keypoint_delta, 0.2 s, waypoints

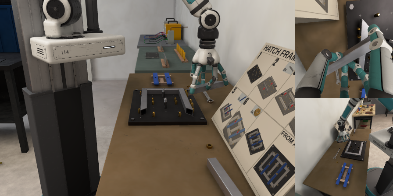R 227 290 939, 1 100 1, -53 0 85, 20, tips 0 -18 146, 92 -30 144, 8 15 145, -8 15 145, -91 -29 144. Base. Camera 1255, 0 34 94, 100 1 0

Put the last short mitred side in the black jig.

R457499476487500509510500487t500530477i499500500m494475485r505474484l502500501
